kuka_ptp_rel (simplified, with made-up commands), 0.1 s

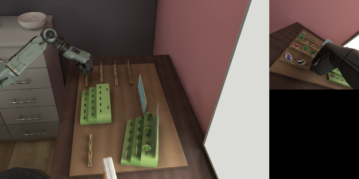R joints 4 6 107 -35 -84 51, 584 -149 58, 9 -10 -99, 50 -86 13, 0, tips 20 44 149, 22 69 150, 8 52 89, -14 48 80. Torso joints 719. Base. Camera -143 -947 797, 65 43 -63, 58 -82 3

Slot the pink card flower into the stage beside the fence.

PTP_REL {A1 0.02, A2 -0.03, A3 -0.27, A4 -0.01, A5 0.25, A6 0.15}
SET_thumb({thumb_x 0.1, thumb_y 1.4, thumb_z 0.0})
SET_index({index_x 0.1, index_y -1.5, index_z 0.0})
